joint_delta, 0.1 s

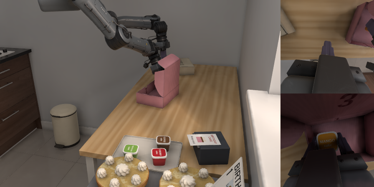R joints 34 -6 -63 50 -9 -76 108, 521 13 85, 32 -28 -91, -65 -76 1, 60. L joints 33 12 -10 60 -73 -69 37, 573 212 164, 12 -9 -99, -64 -77 0, 0. Torso joints 695. Base. Camera 110 -1399 648, 17 90 -39, 98 -19 -2

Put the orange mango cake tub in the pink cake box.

R513477491412513565494498 L500500500499501501499501 B500500500
